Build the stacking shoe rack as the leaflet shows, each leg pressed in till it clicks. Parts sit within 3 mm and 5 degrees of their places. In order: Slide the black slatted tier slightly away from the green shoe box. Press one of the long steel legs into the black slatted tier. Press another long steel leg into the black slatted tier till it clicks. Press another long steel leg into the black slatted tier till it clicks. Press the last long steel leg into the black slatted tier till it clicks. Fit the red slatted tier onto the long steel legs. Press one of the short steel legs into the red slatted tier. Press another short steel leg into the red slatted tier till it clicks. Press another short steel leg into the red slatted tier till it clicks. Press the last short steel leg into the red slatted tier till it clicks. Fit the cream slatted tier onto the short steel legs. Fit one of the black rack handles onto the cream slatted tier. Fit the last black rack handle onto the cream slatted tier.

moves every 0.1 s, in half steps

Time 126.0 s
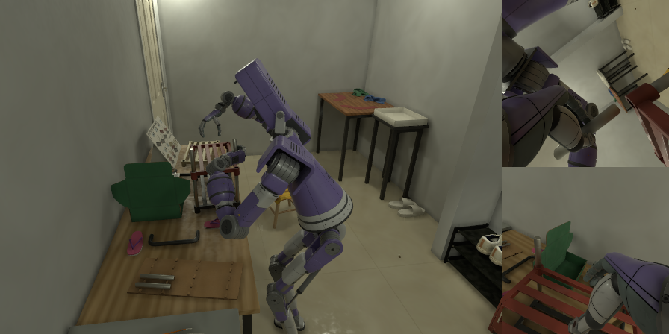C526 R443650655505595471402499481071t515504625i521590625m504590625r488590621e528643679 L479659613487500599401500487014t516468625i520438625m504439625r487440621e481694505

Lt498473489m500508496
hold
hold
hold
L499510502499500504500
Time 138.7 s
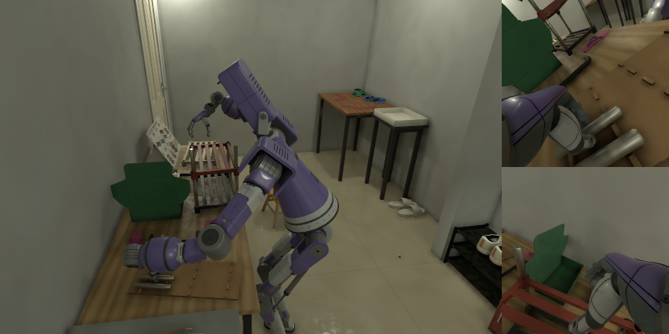C526 R429650654504595470402499482071t515504625i521589625m504590625r488590621e513643678 L404737483500600500491500400014t516470624i521441626m504440625r487441621e468671453

L500474500
L499442502500500503500
L496412505500498510500e517462463
L496396509499498514500e522454456
L496388512502498518500
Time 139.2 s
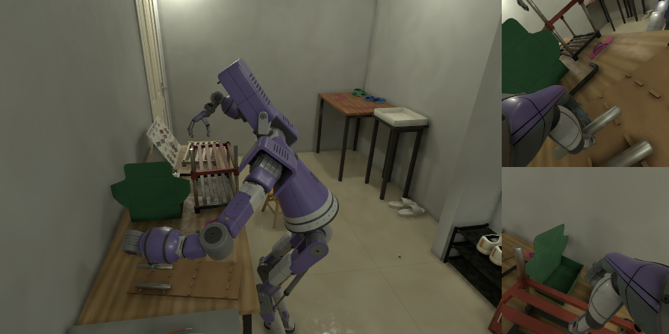C526 R429650654504595470402499482071t515504625i521589625m504590625r488590621e513643678 L403720484494600499492499400014t516469624i521440626m504440625r487442621e471664447

L496390512500498520500
L496390512500498520500
L496390512500498520500
L496388512500498520500
L495392511500498520500
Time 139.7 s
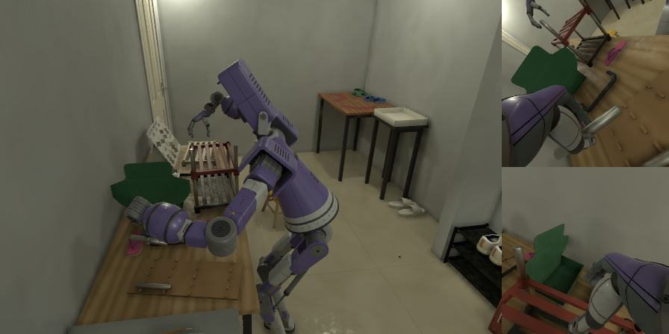C526 R429650654504595470402499482071t515504625i521589625m504590625r488590621e513643678 L401691487475597499495497400014t516469624i521440626m504440625r487442621e476654439

L493390513500498520500
L495392514500498520500t500474490i499516494m500505498r501503499e499466492
L495392514500498520500
L495390511502498521500
L493390513501498523500
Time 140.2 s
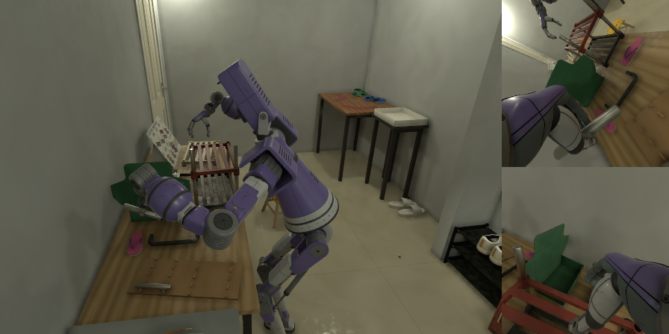C526 R429650654504595470402499482071t515504625i521589625m504590625r488590621e513643678 L399661491457590498497497400014t516469624i520440626m504440625r488442621e475646437

L495394514499498522500
L495388514499498522500
L493392513500498520500
L493390513500498520500
L492392514499498522500
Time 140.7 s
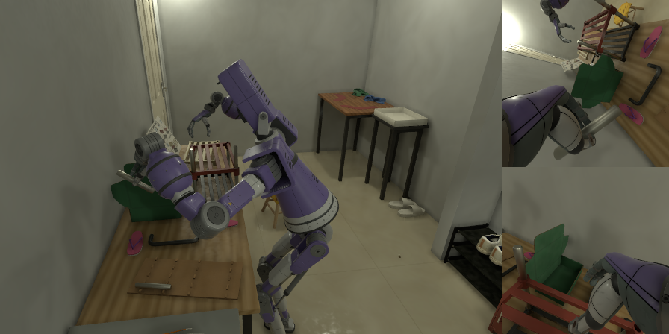C526 R429650654504595470402499482071t515504625i521589625m504590625r488590621e513643678 L397635494442582497499496400014t516469624i520440626m504440625r488442621e466640442

L490396520501498523500e461462526
L484402533500498524500e462462529
L469426554499496529500
L454454578499496532500
L447480590501498530500
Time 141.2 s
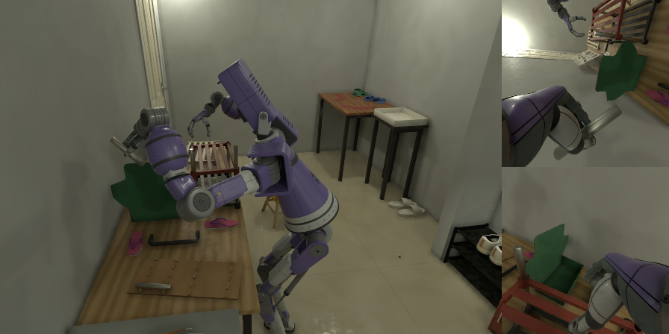C526 R429650654504595470402499482071t515504625i521589625m504590625r488590621e513643678 L390610506424564494504496400014t516469624i520440626m504440625r488442621e455632451

L444494595499498529500
L442502594499496529500
L444502595501498530500
L442504597501498530500
L440504597501498530500
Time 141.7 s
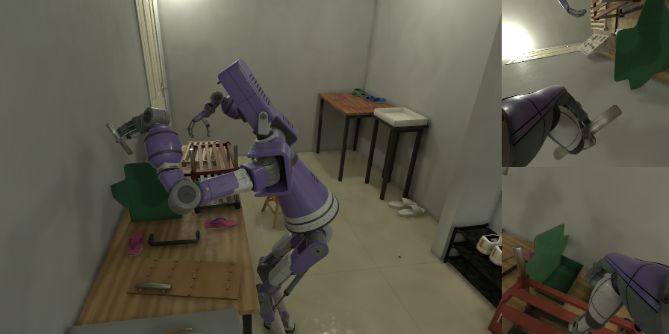C526 R429650654504595470402499482071t515504625i521589625m504590625r488590621e513643678 L374608530410543492507496400014t516469624i520440626m504440625r488442621e444635466

L441504595499498529500
L441504595499498529500
L441504595501498530500t499474490
L442506594502496528500
L441506595500496527500
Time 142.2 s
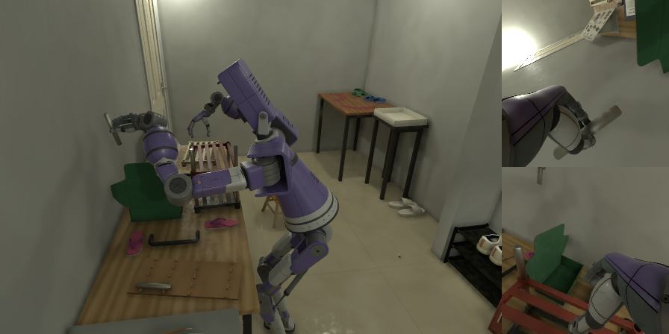C526 R429650654504595470402499482071t515504625i521589625m504590625r488590621e513643678 L360607553403521490510498401014t515469624i520440626m504440625r488442621e436639485

L442506594499498529500
L450504575500498524500
L463506555500498517500
L481504530500500510500
hold
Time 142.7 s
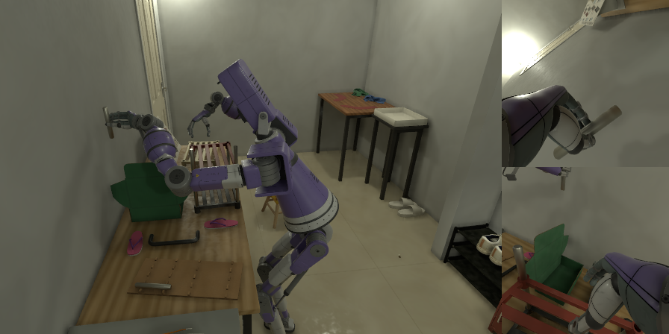C526 R429650654504595470402499482071t515504625i521589625m504590625r488590621e513643678 L347607573401501487513500401014t515469624i520440626m504440625r488441621e433640502

hold
hold
hold
hold
B499499499
B496496496
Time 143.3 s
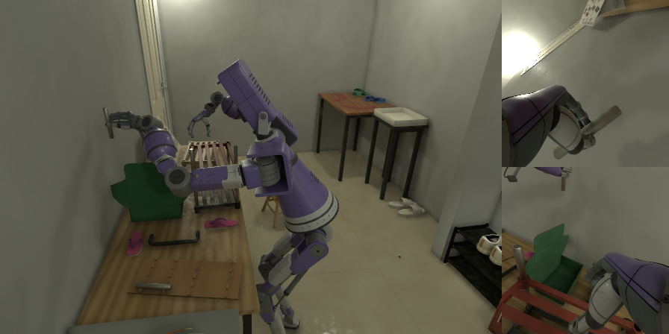C526 R429650654504595470402499482071t515504625i521589625m504590625r488590621e514643678 L347607574401500488512500401014t515469624i520440626m504440625r488441621e434641502

B493492491
B489487486
B485482481
Lm501504499 B481478476
B478475472
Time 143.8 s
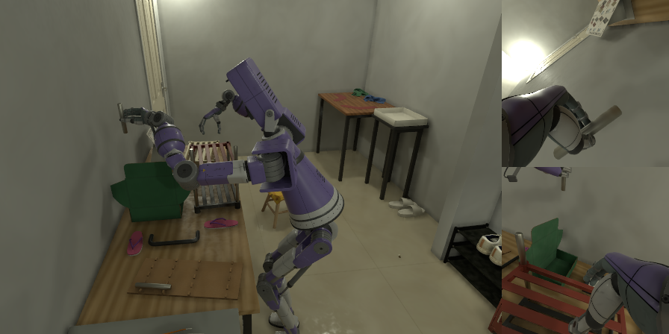C526 R445650668502595470401499488071t515504625i521589625m504590625r488590621e528643685 L358607593400500494506500400014t515469624i520440626m504440625r488441621e438641515

B475472469
B472469466
B469467463
B468465461
B467464460
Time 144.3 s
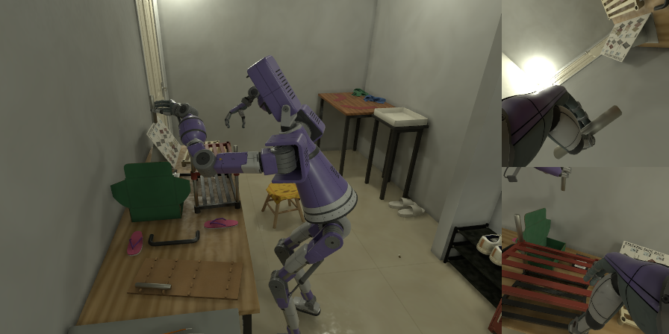C526 R480650693498595470400499502071t515504625i521589625m504590625r488590621e563643698 L383607631400500508492500400014t515469624i520440626m504440626r488441622e452641541

B466463458
B466463458
B466463458
B466463458
B467464459
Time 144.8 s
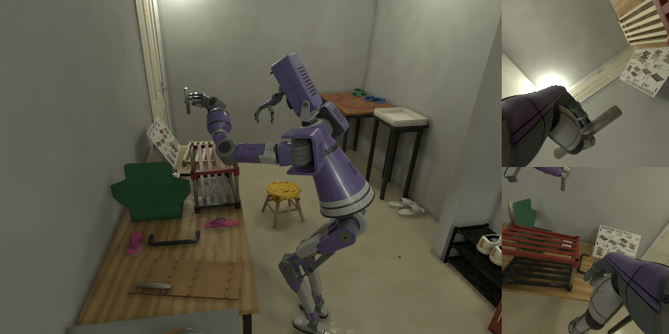C526 R523650716494595470401499517071t515504625i521589625m504590625r488590621e607643708 L419607669403500523477500403014t515469624i520440626m504440626r488441622e473641570

B469466462
B472469466
B475472469
B478475472
B481478476
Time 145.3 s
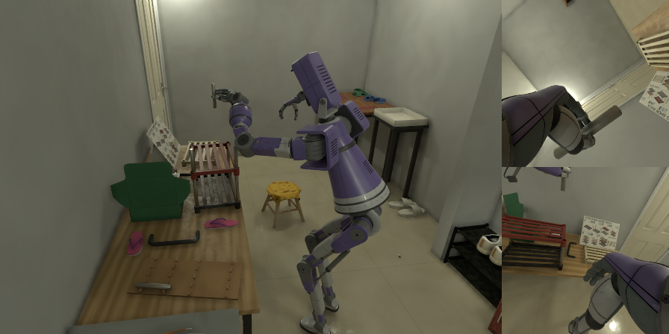C526 R559650729490595471404499529071t515504625i521589625m504590625r488590621e643643712 L450607695406500534466500406014t515469624i520440626m504440626r488441622e493641591

B484482480
B487486484
B491490489
B496495494
hold
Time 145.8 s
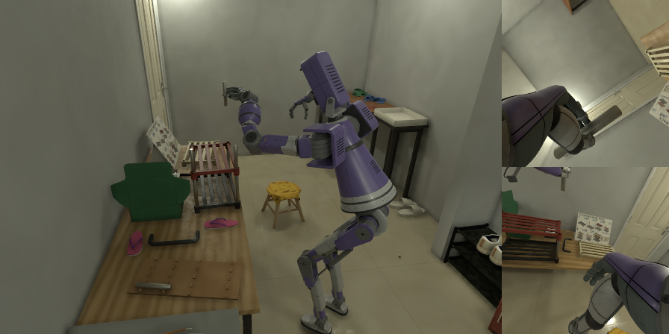C526 R573650733489595472406498533071t515504625i521589625m504590625r488590621e658643711 L462607703408500538462500408014t515469624i520440626m504440626r488441622e502641599

hold
hold
hold
hold
hold
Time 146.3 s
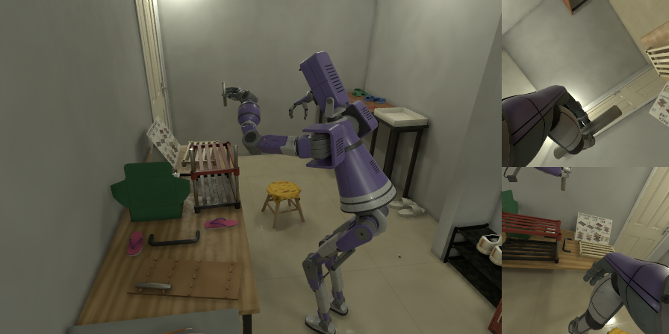C526 R572650732489595472406499533071t515504625i521589625m504590625r488590621e658643711 L461607703408500538462500408014t515469624i520440626m504440626r488441622e501641599

hold
L505516504
L510536510t501474490i501516494m500505498r500504498
L509568509
L502590504
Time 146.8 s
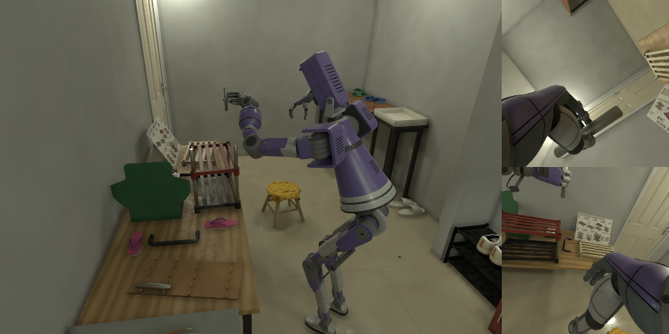C526 R572650733489595472406499533071t515504625i521589625m504590625r488590621e658643711 L463617704408500538462500408014t515469624i522440626m504440626r487440621e502646599

L498602499i498514494
L498598499
L500602500
L500602500
L500602500
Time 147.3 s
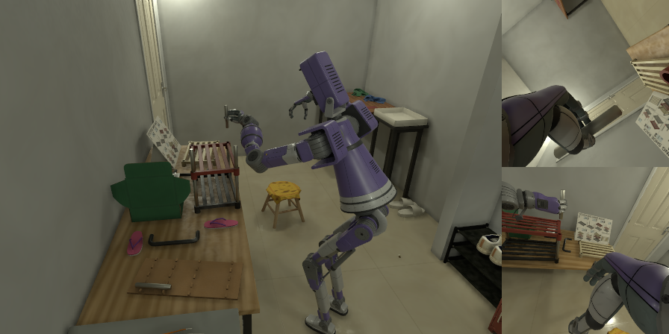C526 R572650732489595472406499533071t515504625i521589625m504590625r488590621e658643711 L463641704408500539461500408014t515469624i521440625m504440626r487441621e506663595

L500598500
L500578500
L500558500
L500530500
hold
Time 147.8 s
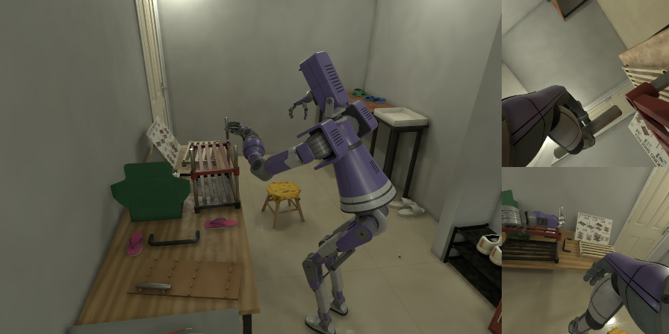C526 R572650732489595472406499533071t515504625i521589625m504590625r488590621e658643711 L463659704408500539461500408014t515469624i521440625m504440626r487441621e512674593

hold
L502508501496500502500
L500516503493500503500
L498520503493500503500
L498520503496500502500
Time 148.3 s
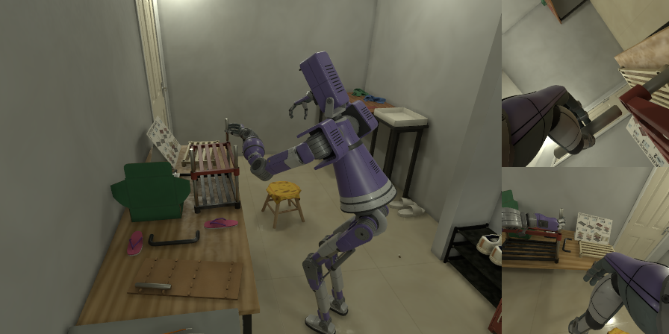C526 R572650732489595472406499533071t515504625i521589625m504590625r488590621e658643711 L462662705408500538462496408014t515469624i521440625m504440626r487441621e512674593

L500520503
L502518501
L500516500
L498516499t502475490i500515494
L500512500
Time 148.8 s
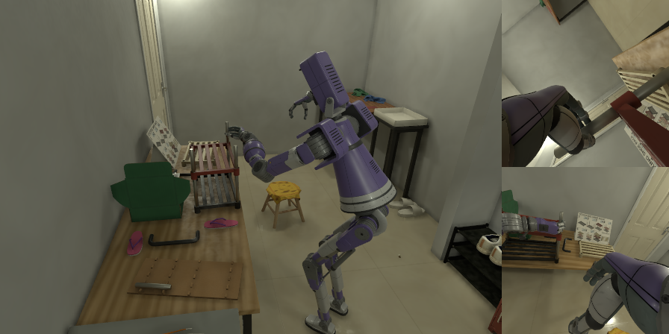C526 R572650732489595472406499533071t515504625i521589625m504590625r488590621e658643711 L462667705408500538462496408014t515469624i522440625m504440626r487441621e513676593

hold
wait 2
L500502500t504461480i497523490m500510495r501506497
L500508500t507448465i496532483m500516492r501509496
L500512500t507447464
L500514500t507446463i494533483m501516493r501508497
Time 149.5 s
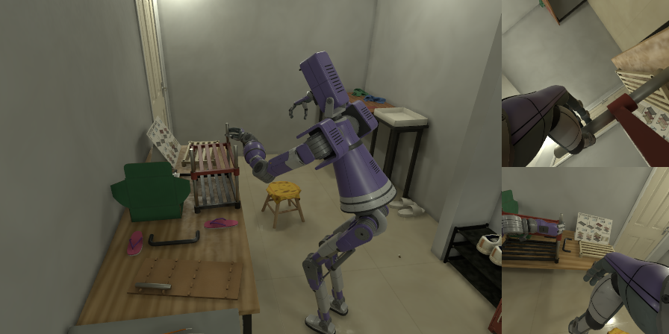C526 R572650732489595472406499533071t515504625i521589625m504590625r488590621e658643711 L462668705408500538462496408012t516468624i523440625m502441625r487441621e514677593

L500516500t508447463i496534482
L500520500498500499500i496535481
L500524500
L498530499
L498534499
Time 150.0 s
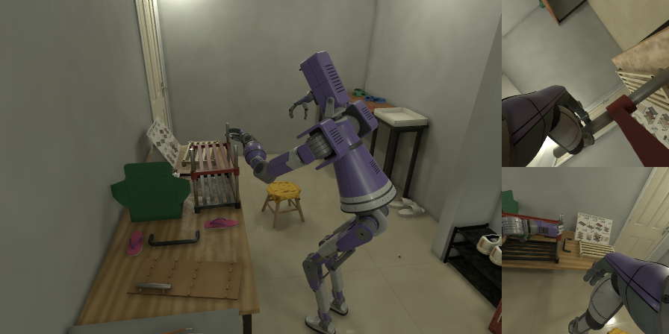C526 R573650732489595472406499533071t515504625i521589625m504590625r488590621e658643711 L463669705408498539461496408012t514468624i522440626m502440626r487441621e515678593

L498538499i497536479m503519489r501507497
L496538499
hold
L498534499
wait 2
L500514500t506468487i499520492m502510496r500504499
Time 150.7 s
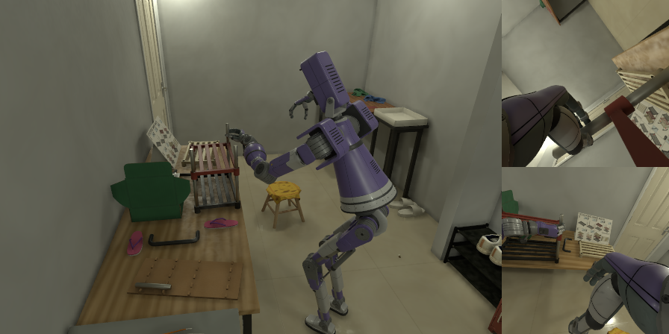C526 R573650732489595472406499533071t515504625i521589625m504590625r488590621e658643711 L463670705408498539461497408012t512468623i521441626m501440626r487440621e516678594

L500498500t501500500i500501500m500501500r500501500
L500496500t500501500i500499500m500499500r500499500
Lt499501500i500499500m500498500r500498500
Lt499500499i500498499m500498499r500497500
L503498500t499501499i500498499m500497499r500497500
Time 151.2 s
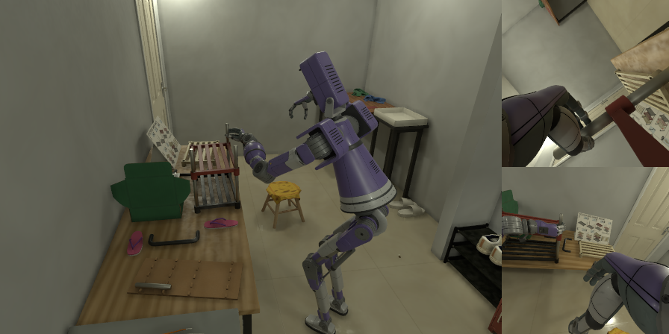C526 R572650732489595472406499533071t515504625i521589625m504590625r488590621e658643711 L463669705408500539461495408018t512472624i521438626m501438626r487438621e514677593

Lt501506499i500492499m500493499r500492500
L504498498t502507500m501493500r500492500
L523488489t503504501r500495500
L542476476501500498500t502500501i500499500m502498500
L539470447505494489500
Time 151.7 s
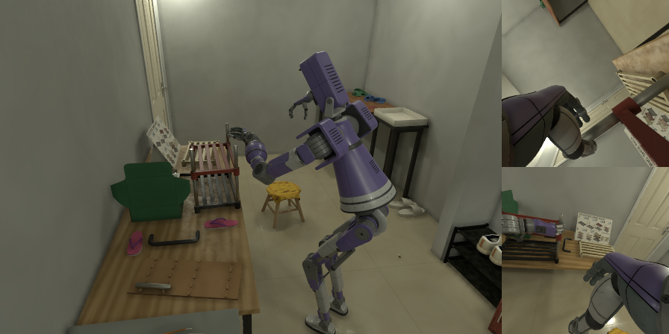C526 R572650733489595472406499533071t515504625i521589625m504590625r488590621e658643711 L467667703408500539461496408032t514477624i521430625m503431625r487430621e514678591

L518466417510488480500
L490470401513486472500
L472472396515484469500t500499500
L463474394516482467500
L462476396516482467500
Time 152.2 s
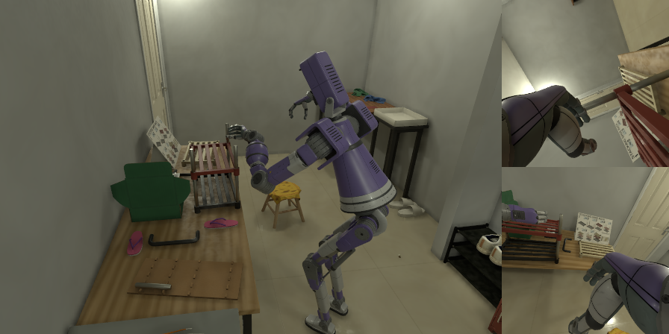C526 R572650732489595472406499533071t515504625i521589625m504590625r488590621e658643711 L466659678406519528474514404030t515476624i521431625m504430625r487430621e512682574

L460476395516480467500
L460476395516480467500
L461476393516482467500
L461476393516482467500
L462476396516482467500
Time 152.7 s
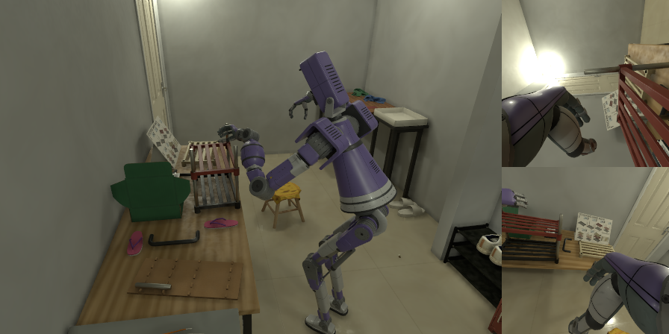C526 R572650732489595472406499533071t515504625i521589625m504590625r488590621e658643711 L456654649412543518497533406030t515476624i521431625m504430625r487430621e510681558

L462476396515482466500
L462476396515482466500
L460476395516482467500
L462476396516482467500
L460476395513482468500
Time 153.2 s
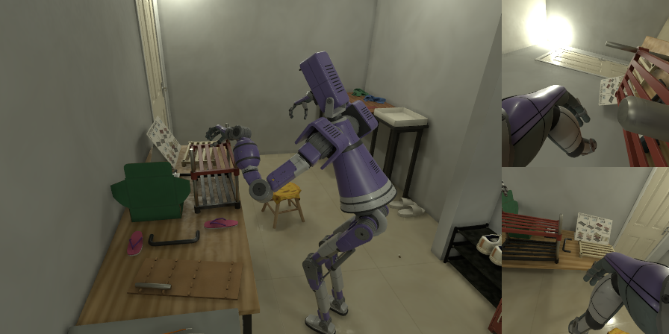C526 R572650732489595472406499533071t515504625i521589625m504590625r488590621e658643711 L446649621426566513523544413030t515476624i521431625m504430625r487430621e509675542

L462476396515482469500
L460476392516482467500
L460478395515482466500
L460478395513482468500e496470472
L460478392515482469500e495470476
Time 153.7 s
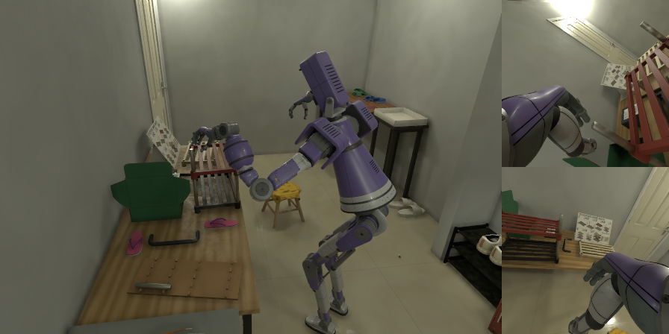C526 R572650732489595472406499533071t515504625i521589625m504590625r488590621e658643711 L437643593446583514550544425030t515476624i521431625m504430625r487430621e508667532

L460478395515482469500e494464478
L460478395516482467500e491456479
L462478396515484469500e490452480
L469484413512486474500
L475486435507488480500
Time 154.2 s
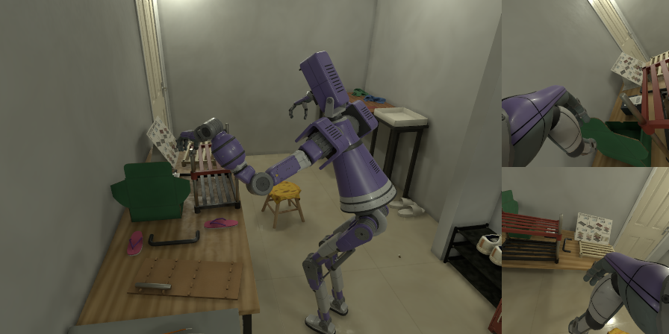C526 R572650732489595472406499533071t515504625i521589625m504590625r488590621e658643711 L429638569467592520569538438030t515476624i521431625m504430625r487430621e506656526

L486492465504492488500
hold
L500500500
hold
hold
R496500499
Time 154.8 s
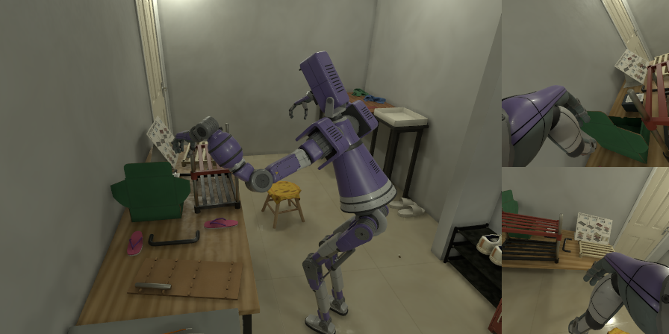C526 R572650732489595472406499533071t515504625i521589625m504590625r488590621e658643711 L427637562473594521575534443030t515476624i521431625m504430625r487430621e505653525

R484502498498496503500
R468504497493492507500
R449504492489488509500e457518511
R429504486489484512500e442512515
R410498474489480512500e422514515
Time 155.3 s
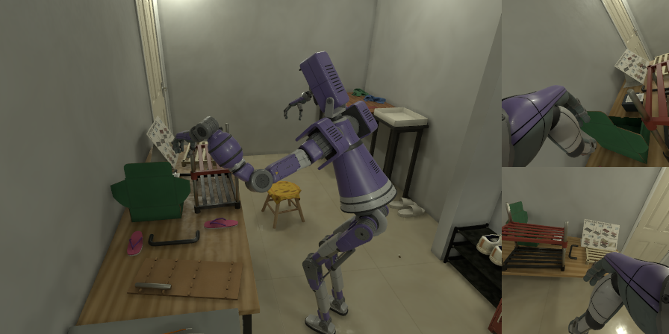C526 R564651731486593465404496527071t515504625i521589625m504590625r488590621e648646714 L427637562473594521575534443030t515476624i521431625m504430625r487430621e505653526

R394492463489474512500e405506515
R379484449492470511500e390492512
R369472435497468510500e379478506
R364460422504466508500e374460497
R366452408509466504500e369442487
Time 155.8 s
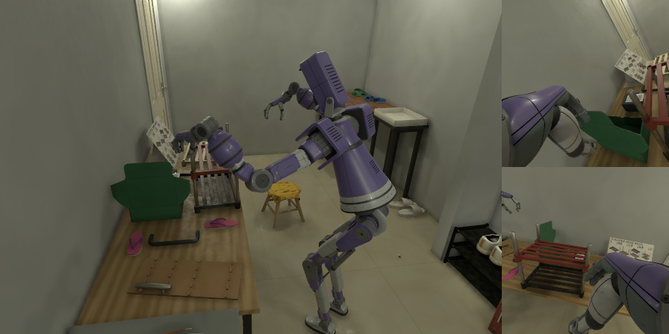C526 R529645715490589456401487497071t515504625i521589625m504590625r488590621e618643716 L427637562473594521575534443030t515476624i521431625m504430625r487430621e505653525

R375444400515466503500e376426474
R384440394520468502500e382416462
R399438395528472503500e396408452
R414440401532476501500e413406442
R432444414532482501500e430410440
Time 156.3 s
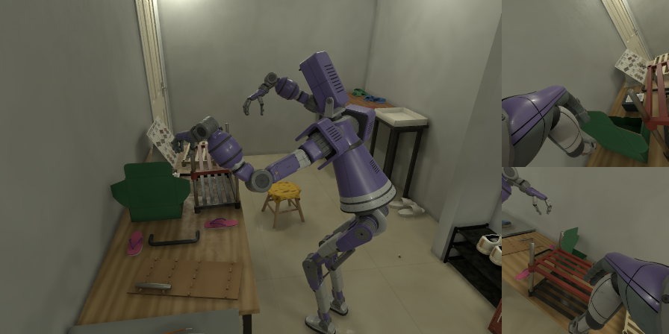C526 R503631691499596470405490470071t515504625i521589625m504590625r488590621e588620705 L426637562473594521575534443030t515476624i521431625m504430625r487430621e505653525

R446448424532486501500e444418437
R459454438530490502500e458428442 L500500500
R470464456525494503500e474448454
R479472468518496503500e484460464
R487482481512496501500
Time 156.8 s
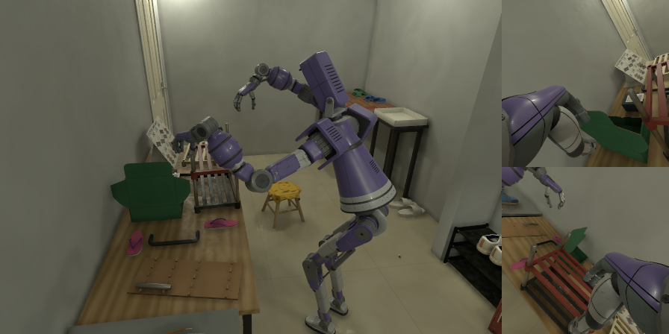C526 R491620676500600496409499458071t515504625i521589625m504590625r488590621e578603691 L427637562473594521575534443030t515476624i521431625m504430625r487430621e505653525

R496494492
R498498499502500501500
hold
hold
hold
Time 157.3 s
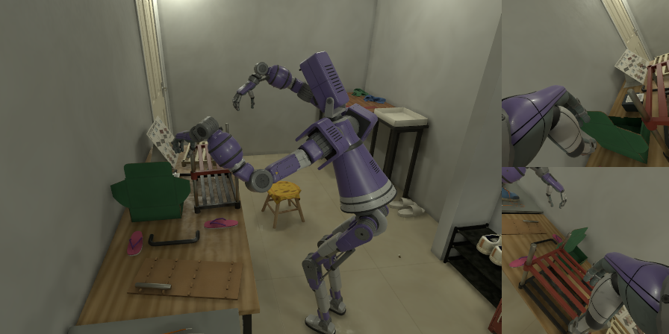C526 R490618674500600500410500457071t515504625i521589625m504590625r488590621e577602689 L427637562473594521575534443030t515476624i521431625m504430625r487430621e505653525

B502502503
B505505510
B509509520
B514514530
B518519539
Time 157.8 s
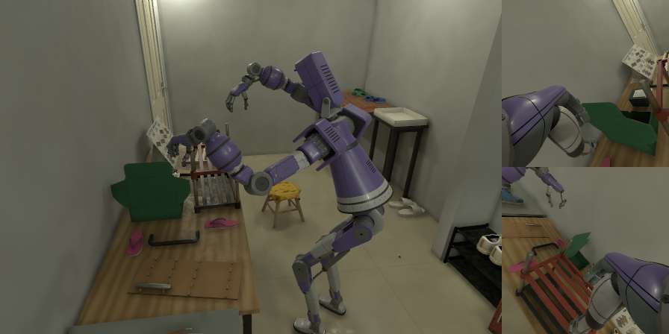C526 R479618665500600500413499451071t515504625i521589625m504590625r488590621e567602687 L423637549472594519578534448030t515476624i521431625m504430625r487430621e504653519

B522523548
R498502499 B525527556
B528531563
B531533568
B533536573
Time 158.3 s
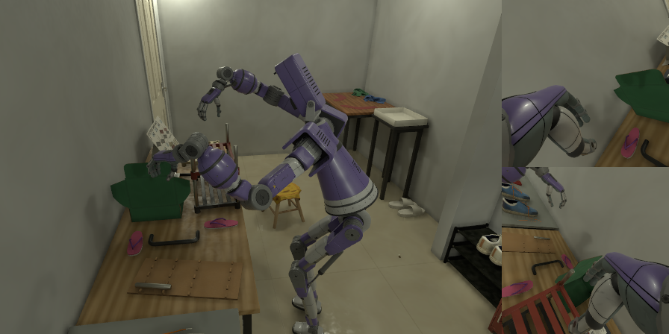C526 R445618628500600500426500433071t515504625i521589625m504590625r488590621e528602671 L416637503468594512588534467030t515476624i521431625m504430625r487430621e502653493

B534538577
B536541582
B536541583
B536541583
B536541584
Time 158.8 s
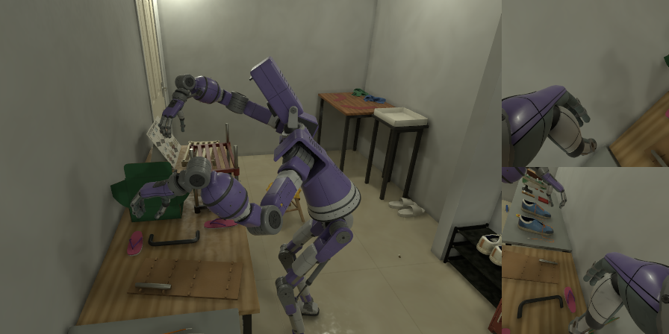C526 R414618569500600500449500414071t515504625i521589625m504590625r488590621e481602635 L424637440466594502594534495030t515476624i521431625m504430625r487430621e508653458

B535540580
B534538577
B533536574
B531534571
B528531563
